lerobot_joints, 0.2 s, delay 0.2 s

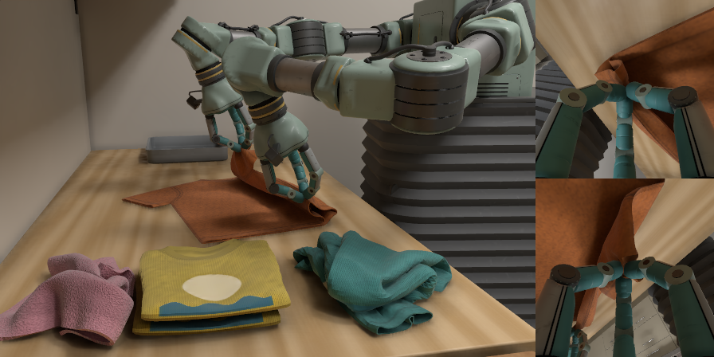R joints 87 -21 -79 22 147 -148 -97, 515 78 98, -37 -13 -92, -86 -33 39, 2, tips 0 -10 142, 7 3 141, -8 3 141. L joints 66 55 -66 100 -132 137 16, 399 305 53, -38 -15 -91, 85 33 -41, 0, tips 0 10 143, 5 -3 141, -6 -3 141. Torso joints 262. Base. Camera 468 1136 289, -1 -97 -24, -100 1 0
{"right_j1.pos": 87.0, "right_j2.pos": -20.9, "right_j3.pos": -78.9, "right_j4.pos": 21.7, "right_j5.pos": 146.9, "right_j6.pos": -148.0, "right_j7.pos": -96.7, "right_grip.pos": 1, "right_thumb_x.pos": 0.0, "right_thumb_y.pos": -9.9, "right_thumb_z.pos": 142.3, "right_index_x.pos": 7.4, "right_index_y.pos": 3.0, "right_index_z.pos": 141.1, "right_middle_x.pos": -8.1, "right_middle_y.pos": 3.3, "right_middle_z.pos": 141.4, "left_j1.pos": 66.4, "left_j2.pos": 54.6, "left_j3.pos": -65.6, "left_j4.pos": 100.1, "left_j5.pos": -132.0, "left_j6.pos": 136.9, "left_j7.pos": 15.8, "left_grip.pos": 0, "left_thumb_x.pos": 0.0, "left_thumb_y.pos": 9.6, "left_thumb_z.pos": 142.8, "left_index_x.pos": 5.0, "left_index_y.pos": -3.2, "left_index_z.pos": 141.0, "left_middle_x.pos": -5.5, "left_middle_y.pos": -3.4, "left_middle_z.pos": 141.2, "t1.pos": 262.5, "forward.pos": 0.0, "left.pos": 0.0, "turn_left.pos": 0.0}

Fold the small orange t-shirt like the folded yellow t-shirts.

{"right_j1.pos": 87.2, "right_j2.pos": -22.0, "right_j3.pos": -78.7, "right_j4.pos": 19.3, "right_j5.pos": 145.9, "right_j6.pos": -147.9, "right_j7.pos": -98.2, "right_grip.pos": 13, "right_thumb_x.pos": 0.0, "right_thumb_y.pos": 9.6, "right_thumb_z.pos": 129.1, "right_index_x.pos": -17.7, "right_index_y.pos": -10.5, "right_index_z.pos": 119.8, "right_middle_x.pos": 18.9, "right_middle_y.pos": -10.4, "right_middle_z.pos": 119.1, "left_j1.pos": 67.0, "left_j2.pos": 54.1, "left_j3.pos": -66.5, "left_j4.pos": 98.5, "left_j5.pos": -132.0, "left_j6.pos": 137.3, "left_j7.pos": 14.7, "left_grip.pos": 15, "left_thumb_x.pos": 0.0, "left_thumb_y.pos": -12.4, "left_thumb_z.pos": 127.7, "left_index_x.pos": -18.9, "left_index_y.pos": 11.1, "left_index_z.pos": 120.3, "left_middle_x.pos": 19.5, "left_middle_y.pos": 11.3, "left_middle_z.pos": 119.0, "t1.pos": 262.5, "forward.pos": 0.0, "left.pos": 0.0, "turn_left.pos": 0.0}
